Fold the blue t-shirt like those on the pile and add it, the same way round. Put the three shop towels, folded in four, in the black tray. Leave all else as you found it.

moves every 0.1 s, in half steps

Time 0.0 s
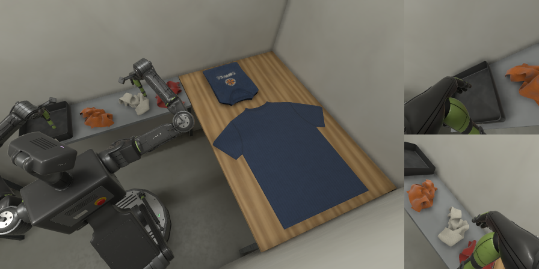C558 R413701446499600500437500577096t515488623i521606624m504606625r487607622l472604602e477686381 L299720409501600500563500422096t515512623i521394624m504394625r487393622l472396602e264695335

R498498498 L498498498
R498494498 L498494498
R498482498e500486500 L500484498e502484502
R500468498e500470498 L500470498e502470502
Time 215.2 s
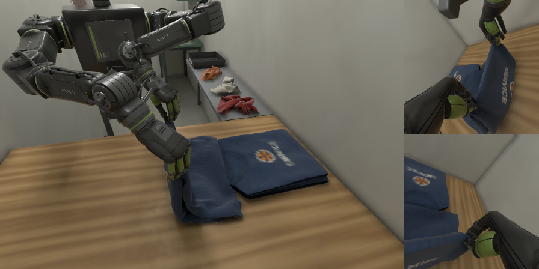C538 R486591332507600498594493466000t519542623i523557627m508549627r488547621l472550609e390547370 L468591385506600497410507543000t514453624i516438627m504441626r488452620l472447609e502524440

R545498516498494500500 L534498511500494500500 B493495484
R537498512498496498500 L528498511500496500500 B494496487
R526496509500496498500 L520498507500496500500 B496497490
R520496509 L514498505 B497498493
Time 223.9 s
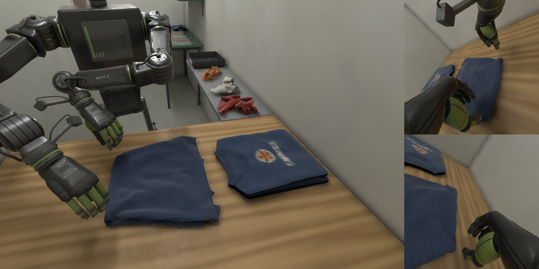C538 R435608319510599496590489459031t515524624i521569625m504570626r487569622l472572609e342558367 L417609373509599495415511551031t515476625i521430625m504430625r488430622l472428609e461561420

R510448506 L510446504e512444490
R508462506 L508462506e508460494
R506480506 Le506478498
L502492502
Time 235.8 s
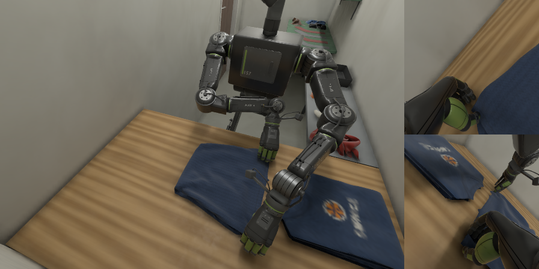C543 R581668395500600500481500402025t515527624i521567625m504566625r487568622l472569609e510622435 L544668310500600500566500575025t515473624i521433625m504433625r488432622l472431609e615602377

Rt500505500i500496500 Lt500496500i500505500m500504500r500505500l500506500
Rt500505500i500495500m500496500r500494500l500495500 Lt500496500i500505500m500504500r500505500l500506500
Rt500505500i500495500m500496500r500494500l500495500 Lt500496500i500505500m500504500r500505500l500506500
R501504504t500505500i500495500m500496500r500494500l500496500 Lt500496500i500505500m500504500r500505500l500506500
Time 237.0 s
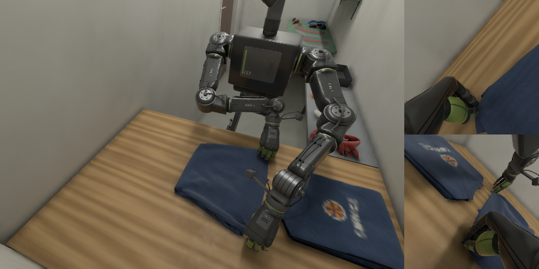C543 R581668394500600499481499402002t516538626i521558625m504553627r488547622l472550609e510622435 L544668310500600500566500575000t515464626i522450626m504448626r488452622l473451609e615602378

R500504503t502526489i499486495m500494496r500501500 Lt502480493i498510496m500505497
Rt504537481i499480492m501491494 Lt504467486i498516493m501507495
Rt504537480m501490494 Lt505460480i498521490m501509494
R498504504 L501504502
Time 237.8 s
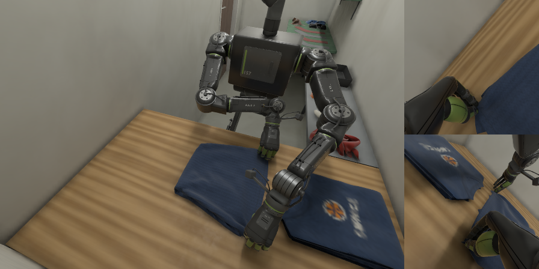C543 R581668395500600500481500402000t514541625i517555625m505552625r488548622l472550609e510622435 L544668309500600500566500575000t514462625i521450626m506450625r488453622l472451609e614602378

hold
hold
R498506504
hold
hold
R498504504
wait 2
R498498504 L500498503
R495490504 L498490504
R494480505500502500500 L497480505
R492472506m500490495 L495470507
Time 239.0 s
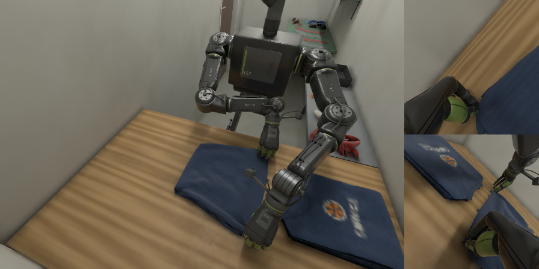C543 R580666395500600500481500402000t514541625i517555625m505553625r488548622l472550609e509622435 L543666310500600500566500575000t514461625i521450626m506450625r488453622l472451609e615601377

R492466506 L493464511500500500500
R489464506 L490464513
R486466508501502502500r500499500 L486466511500502500500
R483468508 L485466510
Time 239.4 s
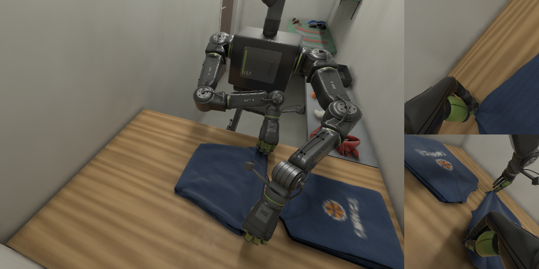C543 R579660396500600500480500402000t514541625i517555625m504552625r488548622l472550609e508619434 L542660311500600500566500575000t514456623i521453624m506450625r488453622l472451609e616598377

R482468507500502500500e485482497 L482468512500502500500t506469483
R479468509e479468493 L480468513500502500500
R478468510500502500500e475458492 L478468515
R476470512500502500500e475454492 L477470516500502500500
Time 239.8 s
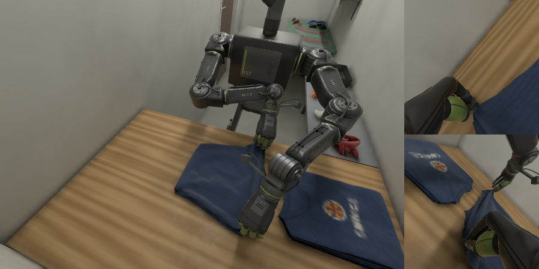C543 R575653397500600500479500402000t514541625i517555625m504552625r488548622l472550609e504613433 L538654313500600500567500574000t513454623i521452625m506450626r488453622l472451609e614595376

R475474510500502500500e472454494 L477472516
R476476509e476468499 L477476513500502500500
R481480508500502500500e481482502 L480480511i497519490
R485486507e485494504 L485486510
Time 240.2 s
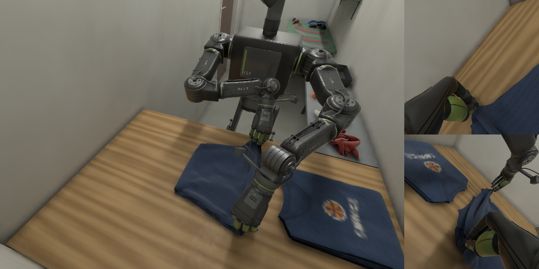C543 R569648399500600500477500403000t514541625i517555625m504552625r488548622l472550609e499606432 L532648316500600500568500573000t513454623i521452625m506449626r488453622l472451609e612593377

R491492505
L498496504
hold
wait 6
R498496504 L498496504
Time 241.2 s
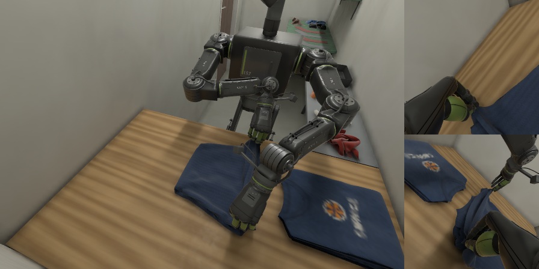C543 R568647399500600500477500403000t514541625i517555625m504552625r488548622l472550609e498606432 L532647316500600500568500573000t513453623i522452625m506449626r488453622l472451609e611592377

R494488505 L493488508
R485478507500502500500e483474501 L486476511500502500500
R476468509e473454501 L478466517
R470460511500502500500e467440503 L472460520
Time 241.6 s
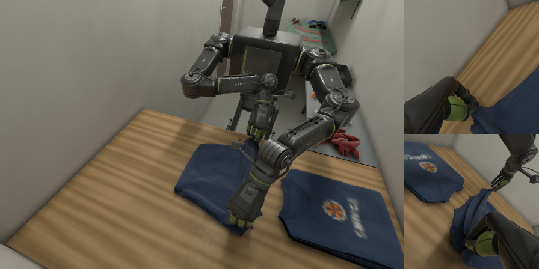C543 R565643400499600500476500403000t514541625i517555625m504552625r488548622l472550609e495600432 L529643318500600500569500573000t513453623i522452625m506449626r488453622l472451609e610590377

R464456513499504498500e463432509 L467456523499502498500
R460452514e463426514 L465450523
R458452515500504500500e459440520 L463450524500502500500e481488505
R457452517 L463452524500502500500
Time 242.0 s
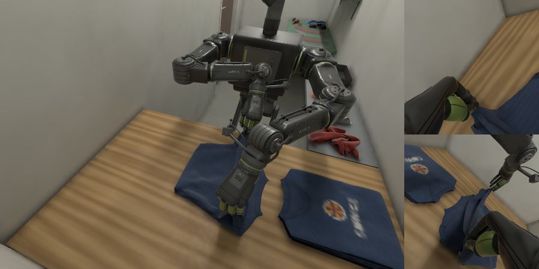C543 R558635402500600500474500403000t514541625i517555625m504552625r488548622l472550609e487586435 L523635321500600500569500572000t513453623i522452625m506449626r488453622l472451609e605586378

R457454517500502500500e461450528 L460456524500504500500e462470513
R456456515500504500500e459446532 L460456524
R457456517e461462534 L460454524
R457458517500504500500e461478534 L459456525498502501500
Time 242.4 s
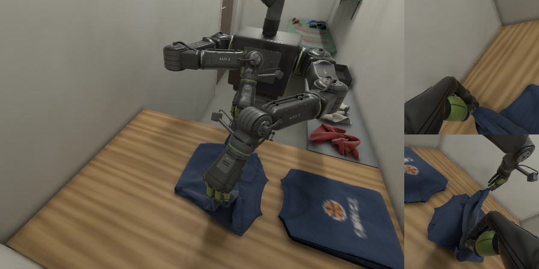C543 R547625405500600500472500404000t514541625i517555625m504552625r488548622l472550609e478577442 L513625327500600500571500571000t513453623i522452625m506449626r488453622l472451609e597580381

R454462516e465482536 L459460525
R454464516501504502500 L460462524500502500500
R455464518 L459464525500502500500
R454466519500504500500 L459464525500502500500
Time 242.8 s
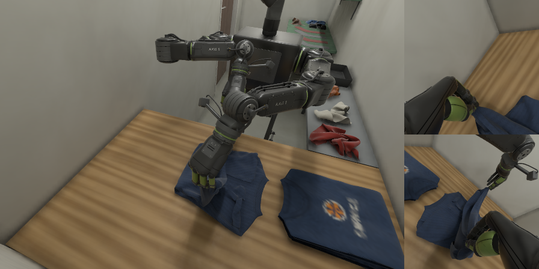C543 R538618408500600500469500405000t514541624i517555625m504552625r488548622l472550609e470573450 L505618331500600500572500570000t513453623i522452625m506449626r488453622l472451609e588576385

R453466517500506500500 L457466527500504500500
R453468517500506500500 L459468525
R461474516500504500500 L465472520498502501500
R470480514500504500500 L472478517
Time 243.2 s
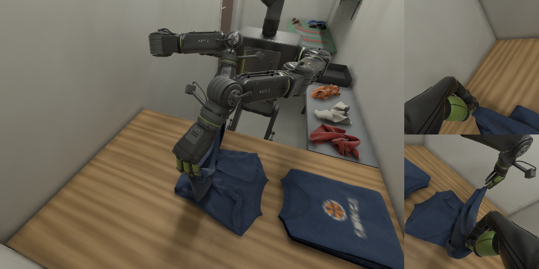C543 R527611412500600499466500406000t514541624i517555625m504552625r488548622l472550609e463572459 L494611336500600500573500568000t513453623i522452625m506449626r488453622l472451609e575573394

R476484512501504502500 L484486512e433494564
R481486508 L496492508e455498546
R489490506 L504496505e484498515
hold
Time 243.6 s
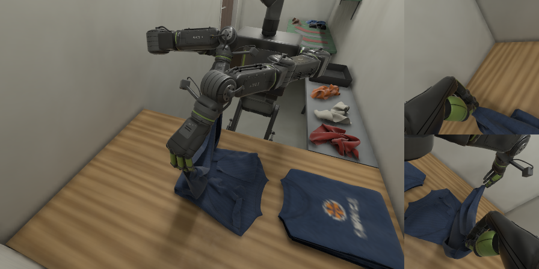C543 R522608414500600500464500407000t514541624i517555625m504552625r488548622l472550609e460571464 L491609338500600500574500568000t513453623i522452625m506449626r488453622l472451609e566572403

R504498499
hold
hold
hold
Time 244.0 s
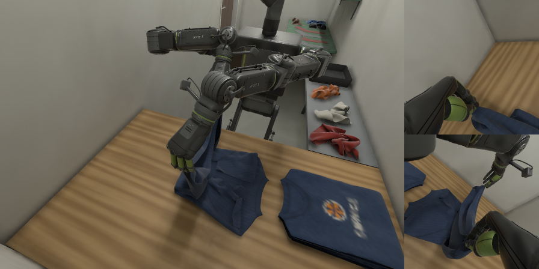C543 R522608413500600500464500407000t514541624i517555625m504552625r488548622l472550609e460571464 L492609338500600500573500568000t513453623i522452625m506449626r488453622l472451609e566572403

hold
R506498501 L505496503500502500500
R507498499
L507498502500500500500
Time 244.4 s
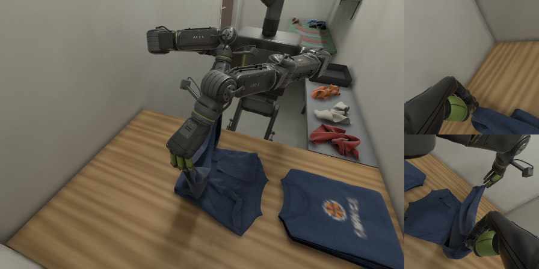C543 R523608413500600500464500407000t514541624i517555625m504552625r488548622l472550609e461571463 L491609338500600500574500567000t513453623i522452625m506449626r488453622l472451609e566572403

hold
hold
hold
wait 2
R500496503500502500500 L502494506498500501500e535502464
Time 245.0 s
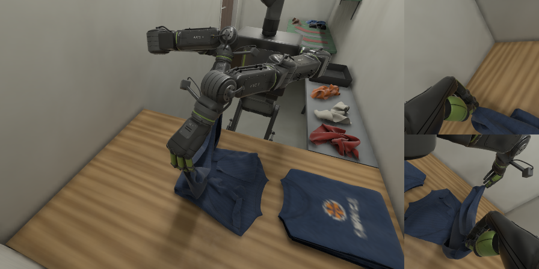C543 R523608413500600500464500407000t514541624i517555625m504552625r488548622l472550609e461571463 L492609338500600500574500567000t513453623i522452625m506449626r488453622l472451609e566572403

R498496504 L507496515e567500436
R498496504 L515502519500500503500
R497496505 L515500522
R492492509500502500500 L510494525498502504500m499511494
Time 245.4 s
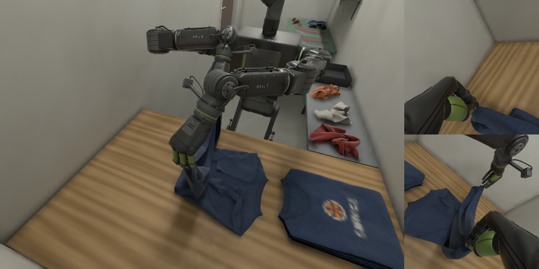C543 R522608414500600500463500407000t514541624i517555625m504552625r488548622l472550609e460571464 L493609341499600499574502567000t513453623i522452625m506449626r488453622l472451609e579572391

R492492509 L508496529
R497494505 L507496518
hold
Lt507475486
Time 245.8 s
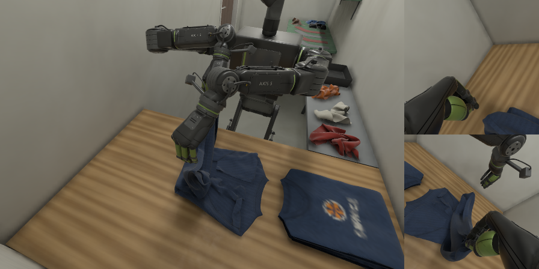C543 R520607415500600500463500407000t514541624i517555625m504552625r488548622l472550609e459571466 L493608344498600498574503567000t512449621i521456623m502450625r488453622l472451609e584571388

hold
R504498502 L502498503498500501500
Lt504500500i499499500m503502499r500496500l500496500
hold
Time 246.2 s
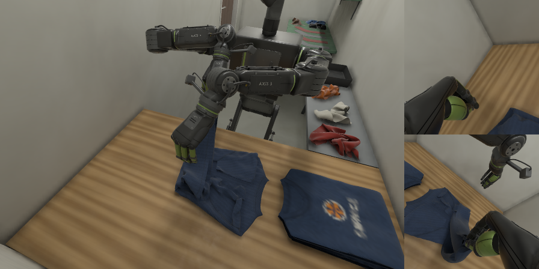C543 R520607415500600500463500407000t514541624i517555625m504552625r488548622l472550609e459571466 L493608344497600497574504567000t512449621i521454624m502450626r488452622l473450609e584571388

Lt504494497i499503498m502504497
Lt504486493i500508497m501507497
Lt503489494i501506498m500506497
Lt501498498i500501500m500503499
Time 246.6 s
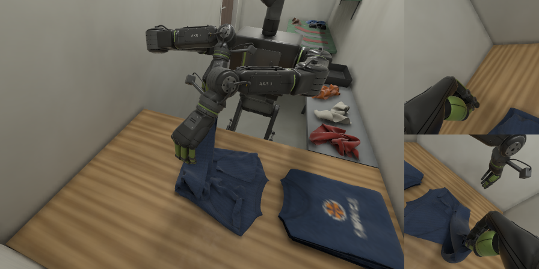C543 R520607415500600500463500407000t514541624i517555625m504552625r488548622l472550609e459571466 L493608344497600497574504567000t513449621i523454624m503449626r488449622l472447609e584571388

L504498502t499508502i499495502m500501500
Lt499507501i500496501
Lt500505501
R504498499 L507498499t500503501
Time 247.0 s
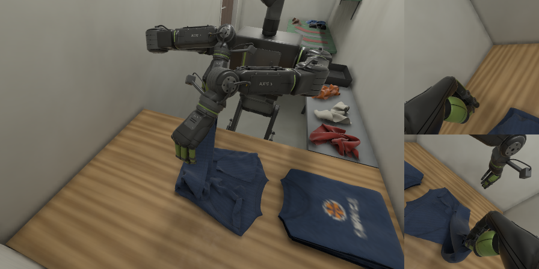C543 R520607415500600500463500407000t514541624i517555625m504552625r488548622l472550609e459571466 L493608344497600497574504567000t513452621i523454624m503450626r488449622l472447609e584571388

R507498499 L510498497t499503500 B500500498
R509498498500498500500 L513498497500498500500i502496501m500499500 B501500495
R510498497 L516498498 B501499493
R512498496500498500500 L521498494500496500500t498503501i502495502 B501499492
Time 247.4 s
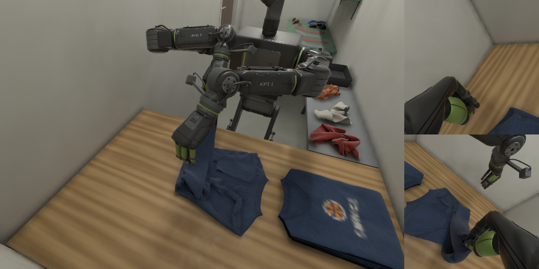C543 R520607415500600500462500407000t514541624i517555625m504552625r488548622l472550609e459571466 L493608344497600497574504567000t513453620i523454624m503450625r488449622l472447609e585571387

R515498496500496500500 L524498491t498503501 B501499491
R516498495500496500500 L528496490500496500500i502495502 B502499489
R518498493500496500500 L532496489500496500500 B502499488
R519498492500494500500 L534498488500494500500t497504500 B502499486
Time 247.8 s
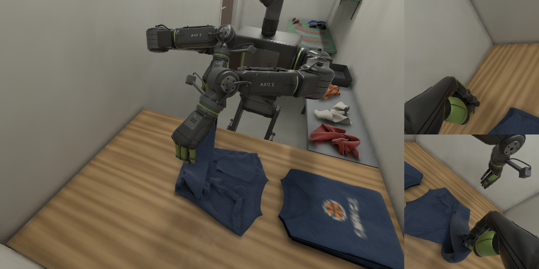C543 R520607415500600500462500407000t514541624i517555625m504552625r488548622l472550609e459571467 L493608344497600497575504567000t513452620i525450626m503450625r488449622l472447609e586571383

R524498491500494500500 L537498486500494500500 B502499485
R524498491500494500500 L540498486500494500500 B502499483
R525498490500492500500 L544498485500492500500t497503501 B503498482
R527498489500492500500e512492483 L546498484500492500500e537492486 B503498481
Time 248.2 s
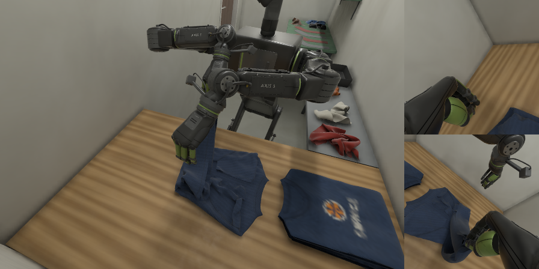C543 R520607415500600500462501407000t514541624i517555625m504552625r488548622l472550609e460570468 L494608344497600497574504567000t513454620i525449626m503450625r488449622l472447609e588571379

R527498489500492500500 L546498481500492500500i499501500 B503498480
R528496490498492501500 L549496481500492500500i498501500 B503498479
R531496488497492500500 L552498482502492499500i498502499 B503498478
R530498486499492498500 L553498480500492500500 B503498477
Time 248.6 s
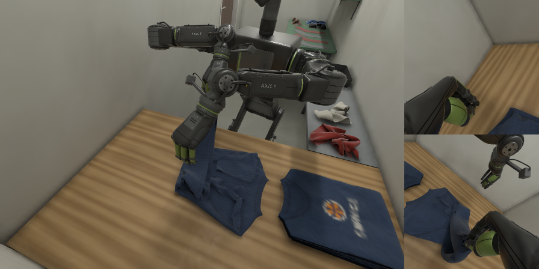C543 R520607415500600500462500407000t514541624i517555625m504552625r488548622l472550609e460569470 L493608344498600497574504567000t512455620i524450626m503449626r488449622l472447609e589570374

R531498488500492500500 L553498480500490500500t498501500 B503498476
R531498488500490500500 L555498479500490500500 B503498476
R533498487500490500500 L555498479500492500500i499501500e546498487 B504498476
R533498487500490500500 L555498479500492500500e547494488 B504498476
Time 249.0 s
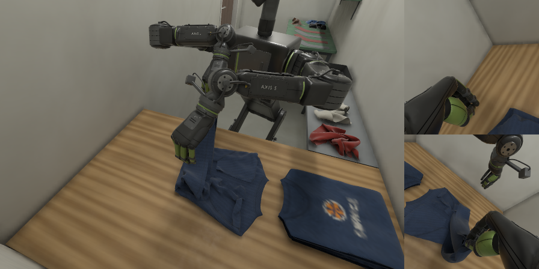C543 R520607415500600500462500407000t514541624i517555625m504552625r488548622l472550609e461569473 L493608345497600497575504566000t512455620i523450625m503449626r488449622l472447609e589570369

R533498487500492500500 L555498479502490499500 B503498476
R531498488500492500500 L557498478502490499500 B503498475
R531498488500490500500 L556496481500490500500 B504498475
R531498488499490498500 L553498480500490500500m500501500 B504498476
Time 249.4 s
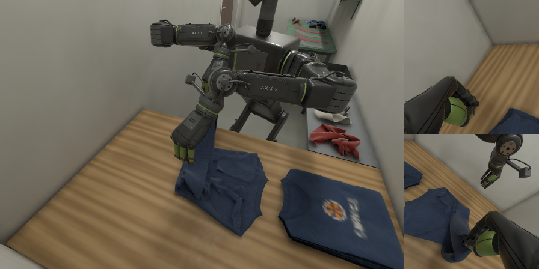C543 R520607415500600500462500408000t514541624i517555625m504552625r488548622l472550609e462568475 L493608345497600497575504566000t512455620i523450626m503449626r488449622l472447609e589569364

R528498488499490498500 L552498479500490500500i499502500 B503498477
R528498488500492500500 L552498479500492500500t498500501 B503498477
R530498489500492500500 L552496482500492500500 B503498477
R530498489498492501500 L549498481502492499500e537496496 B503498478
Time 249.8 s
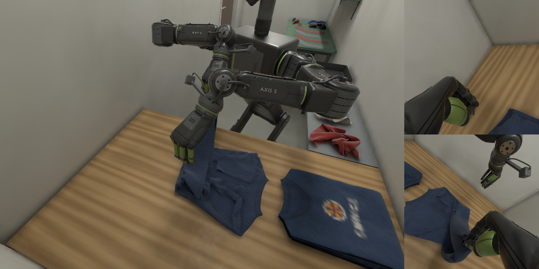C543 R520607415501600500461501408000t514541624i517555625m504552625r488548622l472550609e463568477 L492608345497600497575504566000t511455621i522451625m503449626r488449622l472447609e589571361

R525496490498492501500 L545498482502492499500t499500500 B503498479
R524496491500492500500 L543496483500492500500i499502499 B503498480
R524498491499492498500 L542498485499492498500 B503498481
R522500493499494498500 L538498487499494498500 B503499482
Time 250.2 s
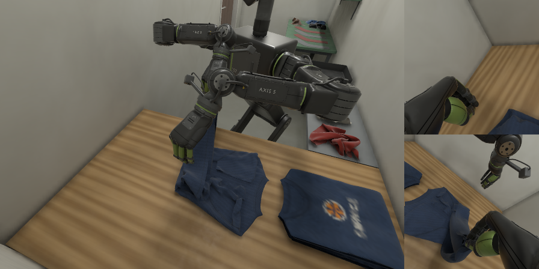C543 R519607415500600500461500408000t514541624i517555625m504552625r488548622l472550609e464568480 L492609345497600498575504566000t511455621i521451625m503449626r488449622l472447609e588570358

R521498494500494500500 L537498488500494500500i500502500 B502499484
R521498494500494500500 L534496488500494500500 B502499485
R519496495500494500500 L531496491500494500500 B502499487
R515498496500496500500 L525496493500496500500 B502499488
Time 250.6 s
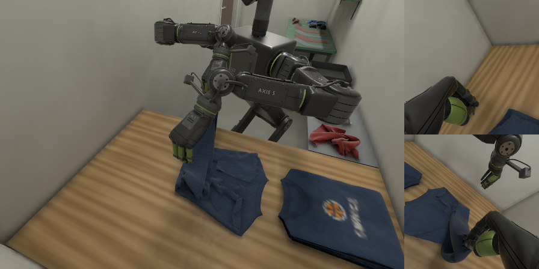C543 R520607415500600500461500408000t514541624i517555625m504552625r488548622l472550609e465568481 L492608345497600498575504566000t511455621i522450625m503449626r488449622l472447609e588571356

R512498496500496500500 L522498493500496500500 B501499489
R510498497 L519498495 B501499491
R510498500500498500500 L516496495500498500500 B501499493
R508498501 L513496497500498500500 B501499495
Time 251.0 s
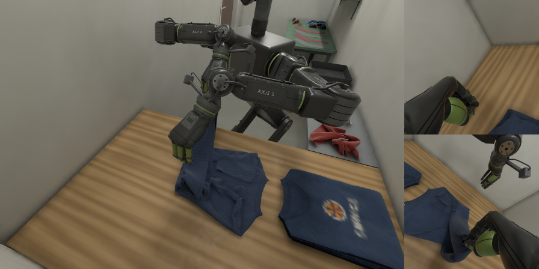C543 R519607415500600500461500408000t514541624i517555625m504552625r488548622l472550609e465568482 L491608345497600498576504565000t511455621i522451625m503449626r488449622l472447609e588572356

R504498502 L507498499 B501500496
L506498501
R501498502
hold
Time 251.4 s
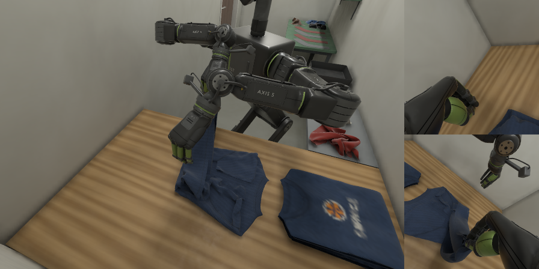C543 R519607415501600500460500408000t514541624i517555625m504552625r488548622l472550609e465568482 L491609345497600498576504565000t511455621i522451625m503449626r488449622l472447609e588572355

hold
hold
hold
R500498503500498500500
hold
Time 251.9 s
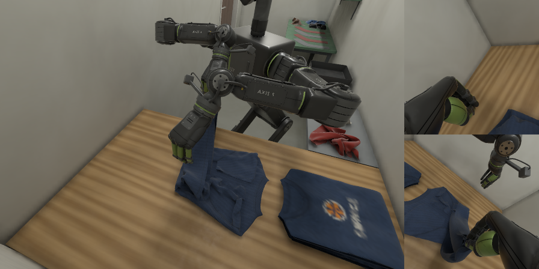C543 R519607415500600500461500408000t514541624i517555625m504552625r488548622l472550609e465568482 L491609345497600498576504565000t511455621i522451625m503449626r488449622l472447609e587572355

hold
R491494507 L489492506
R479490509 L478486507
R467488513500502500500 L465484510
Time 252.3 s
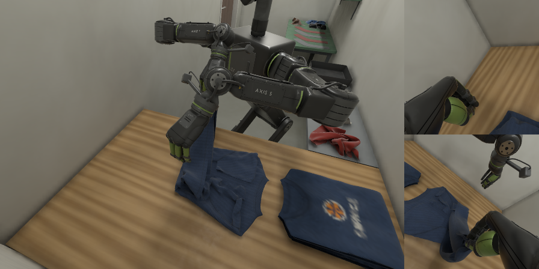C543 R518607416500600500461500408000t514541624i517555625m504552625r488548622l472550609e464568484 L490608346497600498576503565000t511455621i522451625m503449626r488449622l472447609e585572356

R460490517 L456484512
R455492518498502501500 L453486515
R451494516498502501500 L450490517
R451500516498504501500 L451498519498500501500
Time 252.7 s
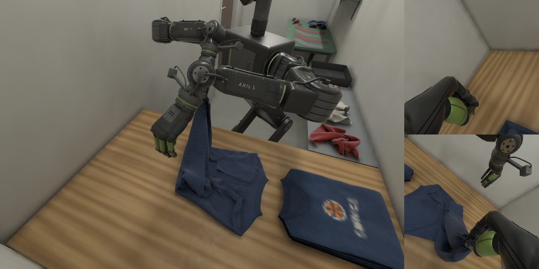C543 R507605419500600500460500408000t514541624i517555625m504552625r488548622l472550609e459569492 L479605348497600498576503565000t511455621i522451625m503449626r488449622l472447609e575570357

R453508517500504500500 L454508519497500502500
R454518519 L455518521497502502500
R453528517500502500500 L456528522497502502500
R454536516500504500500 L458536521497502502500e463508512
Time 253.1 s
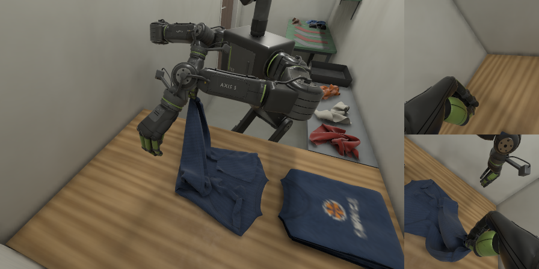C543 R497609422500600500458500409000t514541625i517555625m504552625r488548622l472550609e455574501 L469609352496600496576505564000t511455621i522451625m503449626r488449622l472447609e566571360

R455542518501504502500 L458542518497502502500
R457544517501504502500 L460542517497502502500
R460544514500504500500 L463544517498502504500
R463544514e492526535 L464542519498502504500
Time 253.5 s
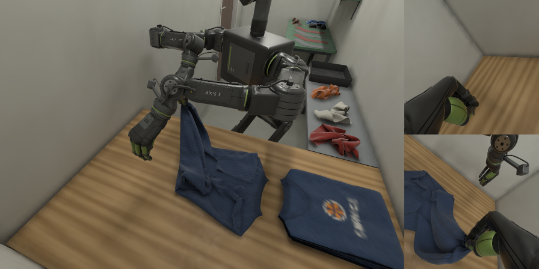C543 R487619425500600500455500411000t514541625i517555625m504552625r488548622l472550609e452581508 L459619355494600495577507563000t511455621i522451625m503449626r488449622l472447609e558575362

R464542513498502501500 L465540517498502504500
R467542513498504501500 L467540516495504504500
R469544512 L468542518495504504500
R469546512500502500500 L471542518498504504500
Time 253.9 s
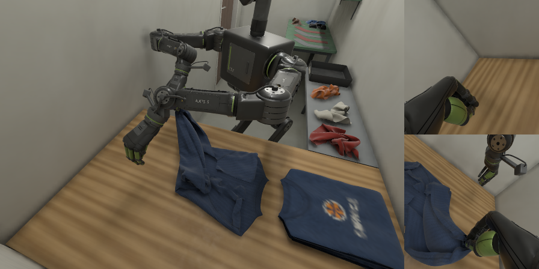C543 R480629427500600500454500411000t514541625i517555625m504552625r488548622l472550609e451587515 L452629359492599493578511561000t511455621i522451625m503449626r488449622l472447609e552579365

R470548511500502500500 L472544517498504504500
R475544510500504500500 L476542514
R479540509 L480538513497502502500e480516513
R485534507 L484530512
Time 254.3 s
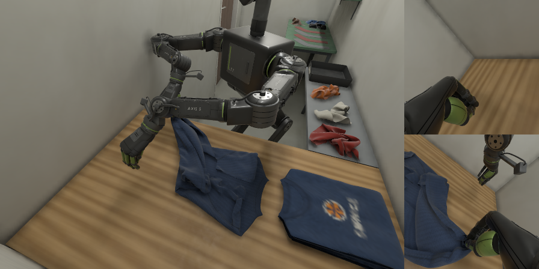C543 R474639429500600500452500412000t514541625i517555625m504552625r488548622l472550609e451593520 L446638362490599492580513559000t511455621i522451625m503449626r488449622l472447609e547584367

R491526505 L489520509500502503500
R497512502 L495510507
R500502503
L503496500498500501500
